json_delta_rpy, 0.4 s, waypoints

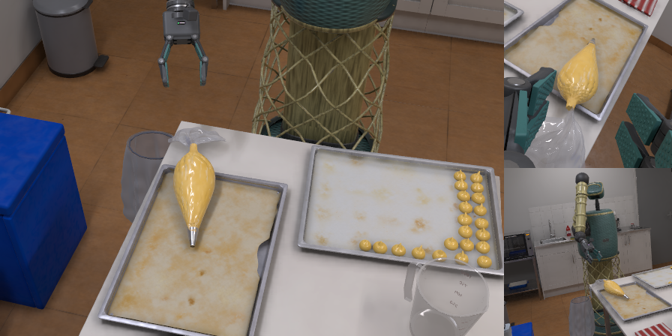R 696 -250 1066, 72 25 -65, 33 -94 1, 70. Camera 1821 151 1975, -69 -15 -71, -23 97 2

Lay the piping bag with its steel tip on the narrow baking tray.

{"done": true}
